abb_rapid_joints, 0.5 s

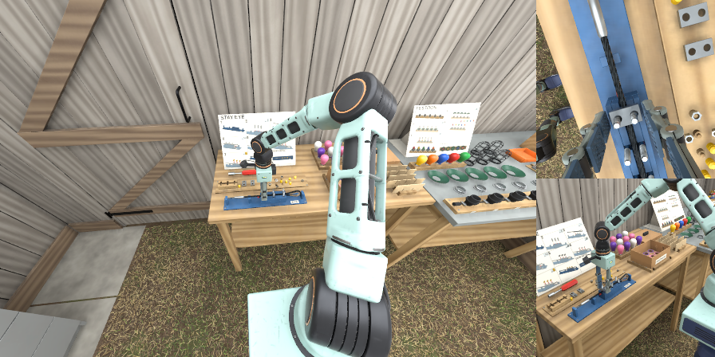R joints 22 51 43 102 -46 47 135, 527 86 71, 1 1 -100, 100 -2 1, 43. Torso joints 438. Base. Camera -1 126 725, 68 -8 -73, -12 -99 0
MoveAbsJ [22.2,50.8,43.4,101.6,-46.2,46.5,134.9], vmax, fine, tool0;
g_MoveTo 43.5;
Set_torso [438.4];
Set_base [0.0,0.0,0.0];

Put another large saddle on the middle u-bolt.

MoveAbsJ [24.1,47.8,47.1,100.2,-43.2,51.3,132.7], vmax, fine, tool0;
